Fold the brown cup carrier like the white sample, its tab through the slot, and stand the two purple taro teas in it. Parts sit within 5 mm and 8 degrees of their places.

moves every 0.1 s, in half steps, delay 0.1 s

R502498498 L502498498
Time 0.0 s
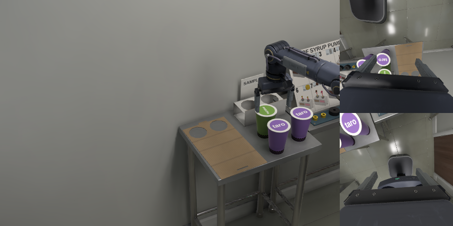C535 R674744604500600500598500519110e743678568 L578745591500600500402500481110e618679524

B501502501
B504508504
B508517508
B512526511
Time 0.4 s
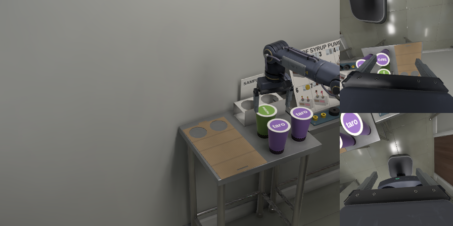C535 R670744604500600500598500520110e739678570 L575744591500600500402500480110e615679524

B516534515
B519541519
R500500498 B521548522
L502498498 B524555524
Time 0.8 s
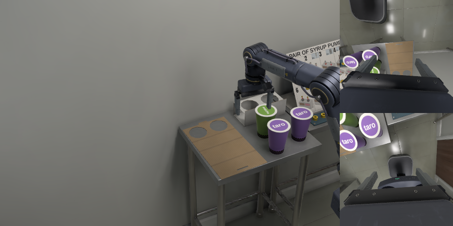C535 R648744606500600500597500525110e719678576 L554745588500600500403500475110e597679524

B526559526
B528563529
B530567530
B531569531
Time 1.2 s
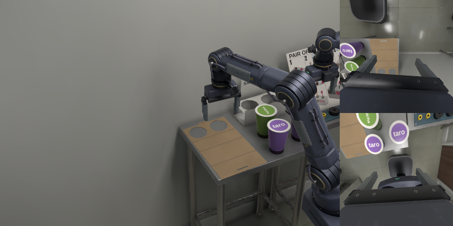C535 R614744607500600500595500533110e687678582 L521745582500600500405500468110e570679521

B530568530
B529567530
B528564529
B528563529
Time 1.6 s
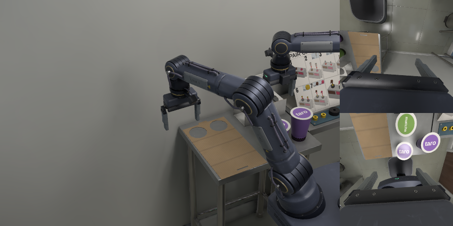C535 R577744605500600500591500540110e652678587 L487745572500600500409500460110e540679515

B526557526
B524552523
B521546521
B518539518
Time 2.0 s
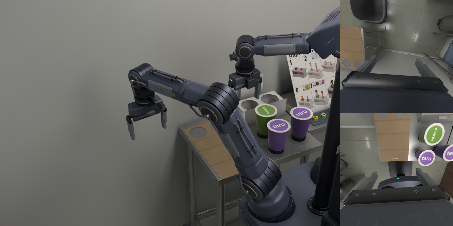C535 R547744602500600500588500547110e624678589 L459745563500600500411500454110e517679510

B514532515
B511523510
B506514506
hold
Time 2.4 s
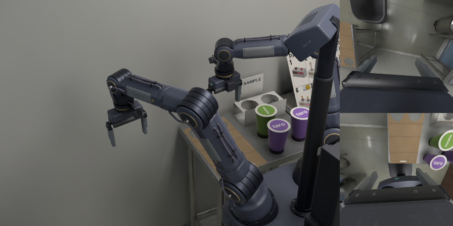C535 R533744599500600500587500550110e611678589 L447745557500600500413500451110e507679506

hold
hold
hold
hold
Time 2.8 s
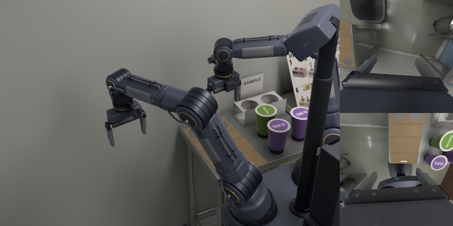C535 R533744599500600500587500550110e611678588 L447745557500600500413500451110e506679506

hold
hold
hold
R500500504
R491508519
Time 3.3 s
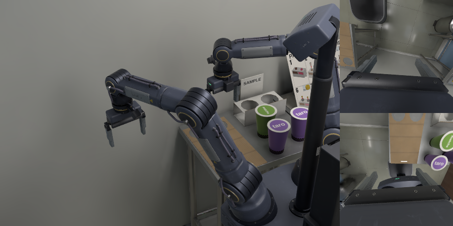C535 R533744599500600500587500550110e610678589 L447745557500600500413500451110e506679506

R479522545500502500500
R464540576e456528543
R456556607502504502500e445542561
R455576633502506502500e440558575
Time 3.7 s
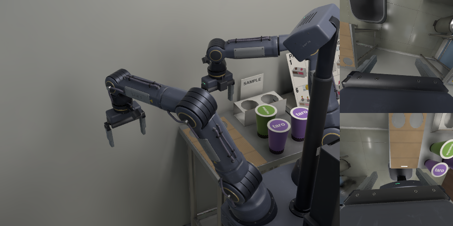C535 R526752614500600500588500548110e602683596 L447745557500600500413500451110e506679506

R464592646e443570583
R479608653500506500500e451582589
R494612647500506502500e463588586
R507606630500508502500e476584575
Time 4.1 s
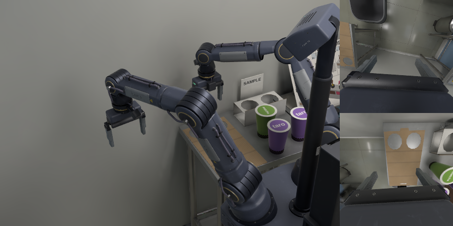C535 R521772643500600500590500545110e592699613 L447745557500600500413500451110e506679506

R514594607e486576563
R516568575502504500500e492554544
R515542545e497536526
R507514518
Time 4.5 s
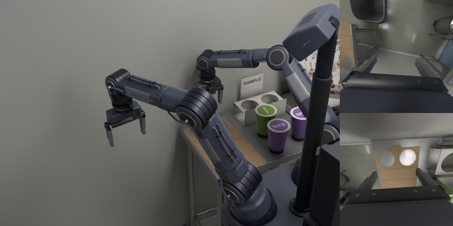C535 R523788661501600500591500542110e590711623 L447745557500600500413500451110e506679506

hold
hold
hold
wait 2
R504498498
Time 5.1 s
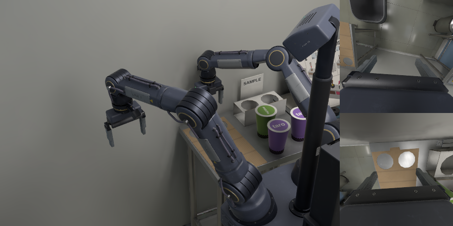C535 R523788661500600500591500542110e590711623 L447745557500600500413500451110e506680506

hold
hold
R504498500500502500483 L504500500500498500496
R504498498 L519504509498492496500
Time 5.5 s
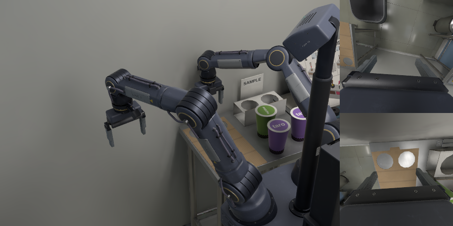C535 R524788661500600500591499541110e590711623 L447745557500600500413500450110e506680506

R502498498500500502465 L537512522497486490486
R502498498498500502500 L562522541495476482500
R502498498498502500460 L581532552493466476477
R502498498500502500473 L596536561490460472500
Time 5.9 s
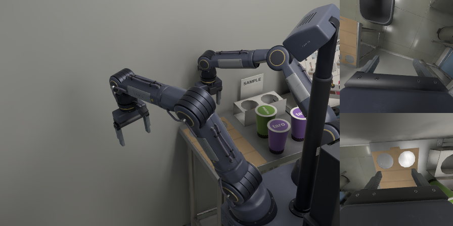C535 R524788661500600499591500541070e590711623 L458749564511599497423507437085e505680509

R502498496500500500470 L600536563490458470489
L602536564490458468500
L602538566490456470490
L600536567492456470500
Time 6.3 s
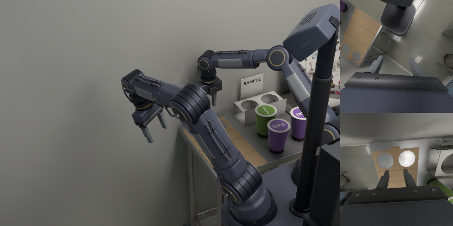C535 R524788660500600499591500541040e590711623 L478757578533594497447515416063e501682517

L598534565492458470489
R502498498 L598534569492458470500
L598536569490458470489
L598536569492456470500
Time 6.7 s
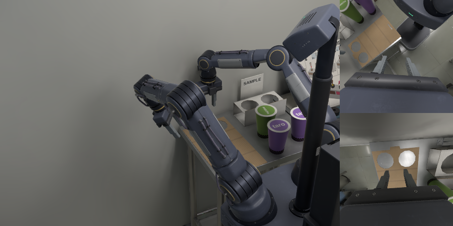C535 R524788660500600499591500541040e590711623 L497765591551586503477517404041e499684524

L596536569492456470490
L588538563492458472500
L579542556492460472500
L569544546492456470500
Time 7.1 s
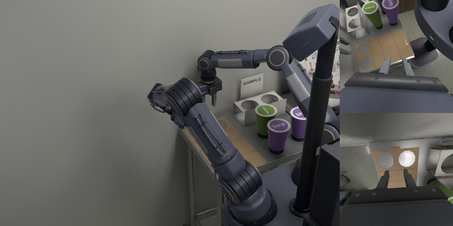C535 R524788660500600499591500541040e590711623 L516773604565574515510512401031e497687532

L556542537492454470500
L542538526493458474500
L527530519495468480500
L517520509497482488500
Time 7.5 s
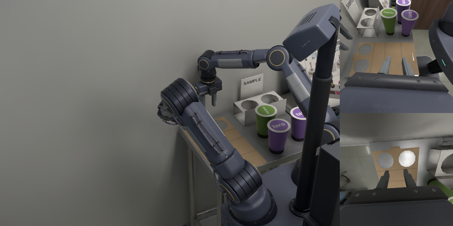C535 R524788660500600499591500541040e590711623 L525781610571563530538501408031e494690536

L506506504500494496500
hold
L500498498500500500500
L502500498
R502506498e498510502 L502508498e496510502
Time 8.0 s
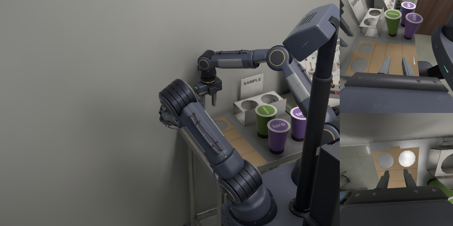C535 R524788660500600499591500541040e590711623 L525782611572562532541500409031e493691537

R502520498e498522502 L502520498e496524502
R502538500e498538502 L500536498e496538502
R502550500e498548502 L502550500e496548506
R502552500e498548502 L502552500e496550506
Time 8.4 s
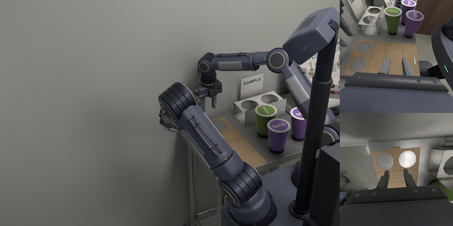C535 R524793660500600499591500541040e590717623 L525788611572562532541500409031e492697537

R502548498e498546502 L502546498e498546504
R502540498e498544500 L502540498e500542502
R502538498e500544500 L502538498e500542502
R502540500e498546500 L502542498e500546502
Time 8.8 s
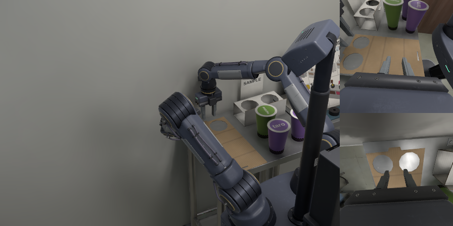C535 R524803660500600499591500541040e590726623 L525797611572562532541500409031e492706538

R502542500e498546500 L502542500e500546500
R500542498e498546500 L502542500e500546502
R502540498e500546502 L502540500e500544500
R502530498e500542500 L500530498e504540496
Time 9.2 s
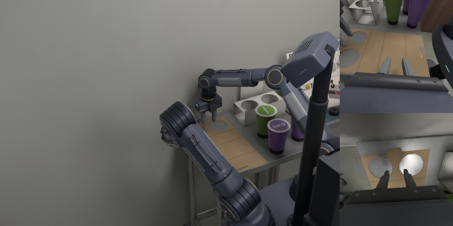C535 R523812660500600499591500541040e590735623 L526806611572562532541500409031e492715538

R502516500e500530500 L502516498e504528496
hold
hold
hold
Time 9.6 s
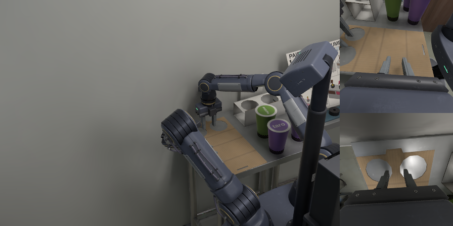C535 R523815660500600500591500541040e590738623 L526809611572562532541500409031e493718537

hold
hold
R502504498
R500508500
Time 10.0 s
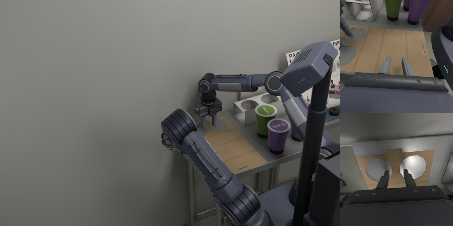C535 R524816660500600499591500541040e590738623 L526809611572562532541500409031e493718537

R500510500
R500510500502500500494
R502510500
R502510500
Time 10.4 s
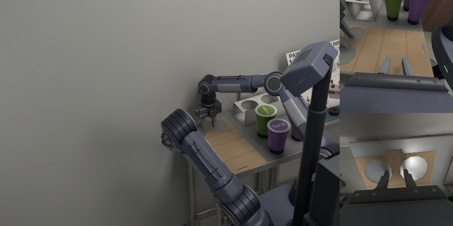C535 R523818660500600500591500541040e590739623 L526809611572562532541500409031e493718537

R502510500
R502510498
R502508498
R502498498
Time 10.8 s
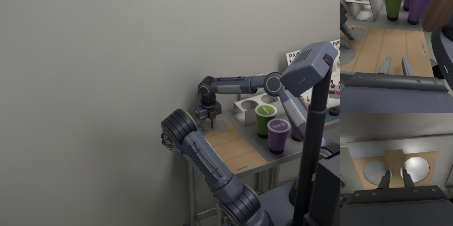C535 R523819660500600500591500541034e590740624 L526809611572562532541500409031e493718537

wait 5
R502498500500500500496
hold
hold
hold
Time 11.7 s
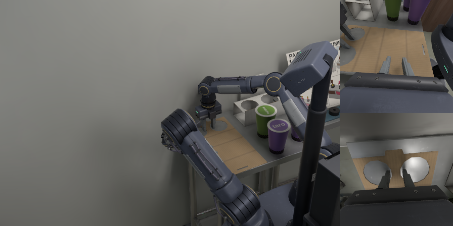C535 R523819660500600500591500541030e590740624 L526809611572562532541500409031e493718537

R500500498500502502496
hold
R502498500500500500496
hold
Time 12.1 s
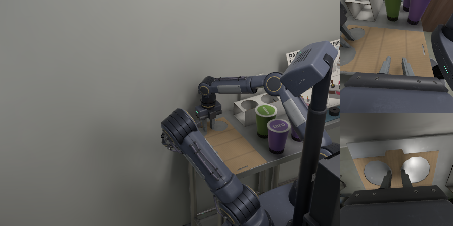C535 R523819660500600500592500540025e590740624 L526809611572562532541500409031e493718537

hold
hold
R505500490500500500496 L502510500
R509498481 L500520500
R513498477 L500528500
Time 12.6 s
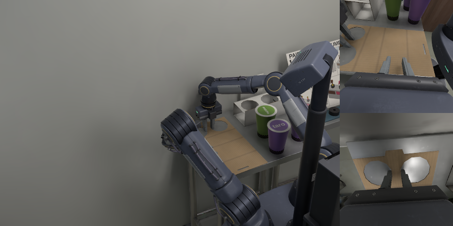C535 R524819659500600500592500540025e591738623 L525812611572562532541500409031e492719538

R513498475 L500526500
R513498475 L502522500
R511494477502500502500 L502516498
R507484486512500505500 L502514498
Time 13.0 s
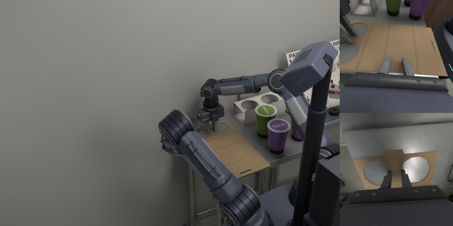C535 R526819654500600501592500540025e593734622 L525816611572562532541500409031e490722540

R503472490523500511500 L502512498
R504460492531500514500 L500510498
R503458490533500514500
R505458488535500516500
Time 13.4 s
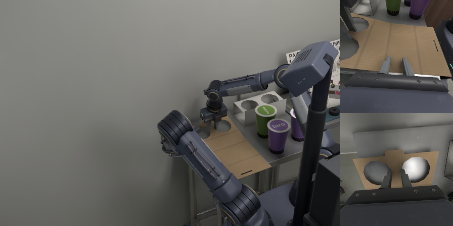C535 R527813653491597521592500540025e599724614 L525817611573561532541500409031e489722541

R505458484535500516500
R507456482535498516500
R509458479535498516500
R509460475535500516500
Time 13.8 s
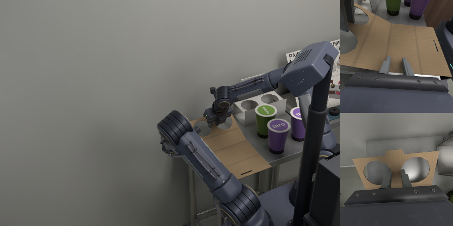C535 R528805650480587545592500540025e604713602 L525817611573561532541500409031e489723541

R511462475535500516500e513468441
R510466471535500514500
R512466471537500514500
R514470469535500514500
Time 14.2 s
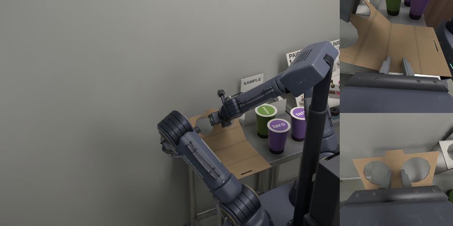C535 R530798646472570566592500540025e605707589 L525817611573561532541500409031e489723541

R514472467535500516500
R514478469531500514500
R512482471527500513515
R507488482516500507500
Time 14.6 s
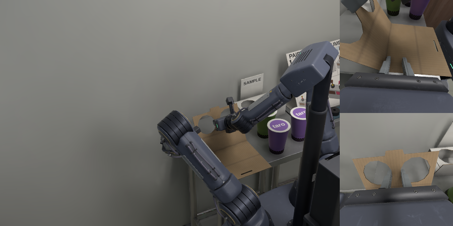C535 R533793640465549580592500540025e604705582 L525817611573561532541500409031e489723541

hold
hold
hold
R502498498
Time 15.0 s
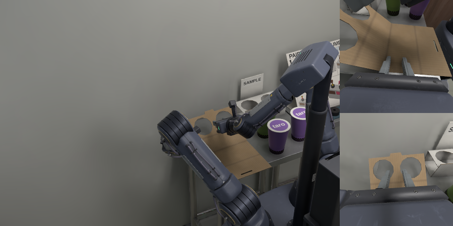C535 R533792639465547581592500540040e604705581 L525817611573561532541500409031e489723541

hold
hold
hold
R507502482501490490506
R514506461501480480516
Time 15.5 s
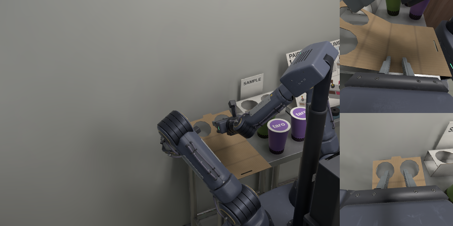C535 R533793638464548580591498542040e604705581 L525817611573561532541500409031e489723541

R523508441502472470500
R526508430502466462526
R528510422502462458500
R530510422502462458510
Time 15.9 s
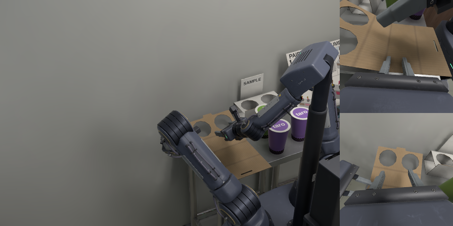C535 R538794624460556572576476561066e613703578 L525817611573561532541500409031e489723541

R530512420502462458500
R530512420502462456510
R530512422502462458500
R532512424504462456510
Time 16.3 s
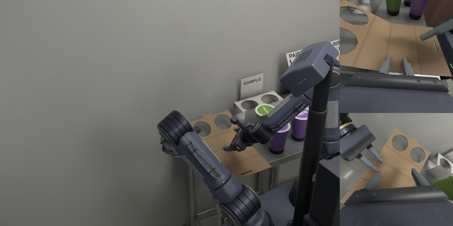C535 R544797608460568562547457577085e621701576 L525817611573561532541500409031e489723541

R534512422504462456500
R532512424502462456510
R526516432502462458500
R519524443502462458503
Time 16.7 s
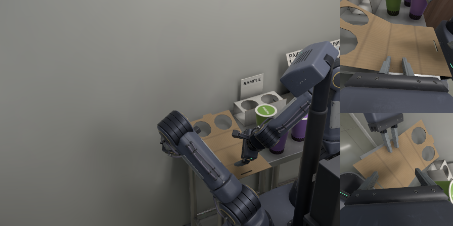C535 R550800593467578553509447584105e625701575 L525817611573561532541500409031e489723541

R508540461502466460500
R497552478502468464500
R486558499500474472500
R479558511501480478500
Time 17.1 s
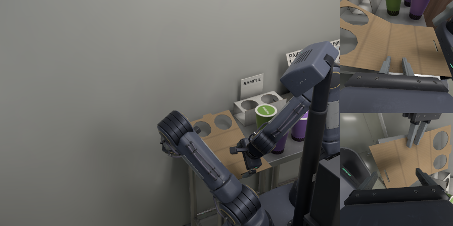C535 R549809588476584548477447582108e614702575 L525817611573561532541500409031e489723541

R479552517499486482500
R483538513499490488500
R492520508500494494500
R498506502
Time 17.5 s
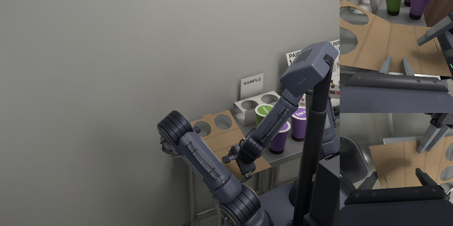C535 R546818591481587546466450580108e603705577 L525817611573561532541500409031e489723541

hold
hold
R500494504
R498490508
R496474508498500500500
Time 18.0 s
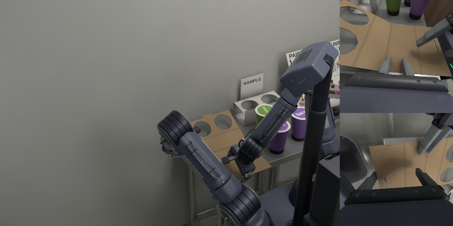C535 R545817591480587546466450580108e604705578 L525817611573561532541500409031e489723541

R496460508496500498500
R493452516488500495500
R489456527479500491500
R486460535475500489500
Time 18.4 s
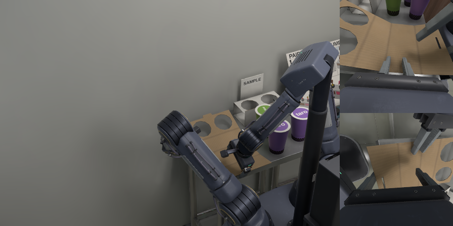C535 R544810594483590540464457582109e611704583 L525817611573561532541500409031e489723541

R484464541475502489500
R481472545475502489500
R481482547473500489500
R479492549473500489500
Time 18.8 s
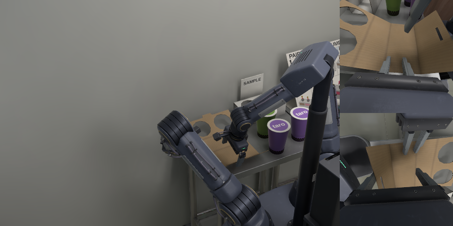C535 R541803601491597523461475589109e613706591 L525817611573561532541500409031e489723541

R481500549475500491500
R479506551482500493500
R481508551486500495500
R482510541
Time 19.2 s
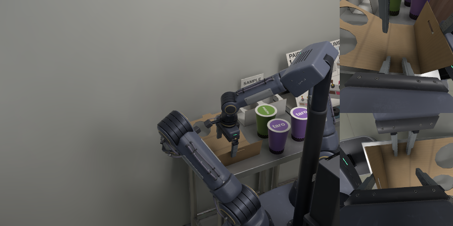C535 R537803612497600507460493591109e608711600 L525817611573561532541500409031e489723541

R486510535
R493506518
R499502510502502500500
R500500502
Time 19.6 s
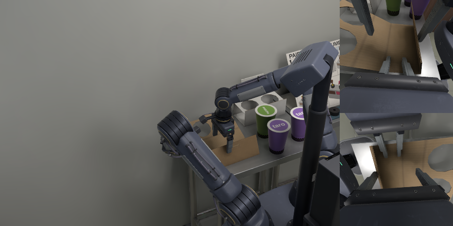C535 R534805617498600504460495592109e605713602 L525817611573561532541500409031e489723541

hold
hold
R502480500 L500508500
R502458498 L498508504
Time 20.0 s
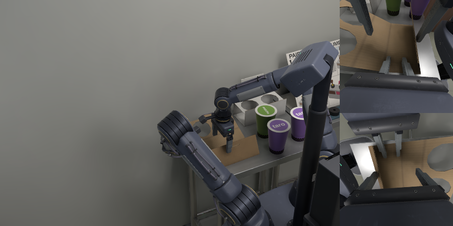C535 R534804618498600505461495592109e605713602 L525817611573561532541500409031e489723541

R500426502
R499412510
R490426545494500498500
R484460579488498495500
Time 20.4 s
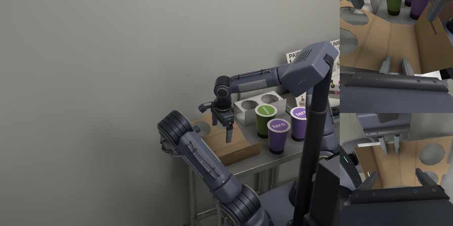C535 R533789621498600504461495592108e608711601 L525817612573561532541500409031e489723541

R480488605486498493500
R478502607486500493500
R478508605486500495500
R476512604488500495500
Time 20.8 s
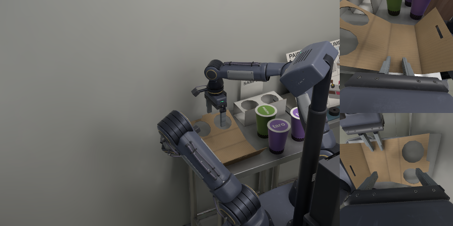C535 R529788643503600493460508591108e597723612 L525817612573561532541500409031e489723541

R483528583490500495500
R489546557494500496500
R498560528
R502566506
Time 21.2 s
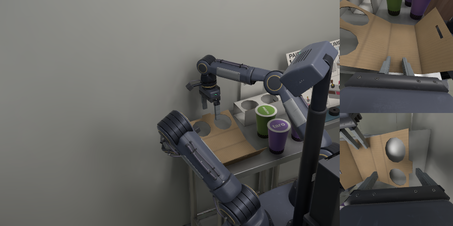C535 R526797656506599487460514591108e588736619 L525817612573561532541500409031e489723541

R504558494
R504546494500500500500
R502524496
R502508496
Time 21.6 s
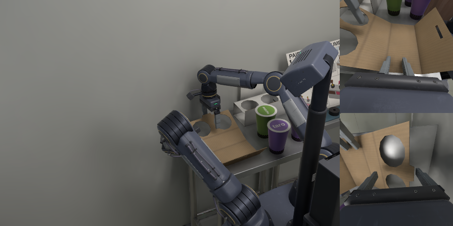C535 R526806655506599487460514591108e589737621 L525817612573561532541500409031e489723541

hold
hold
R504494494
R507490486
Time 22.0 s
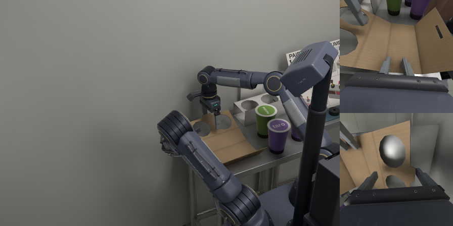C535 R527806654506599487460514591108e589736621 L525817612573561532541500409031e489723541

R511474477
R514458471
R518444465504500502500
R521444455506500504500
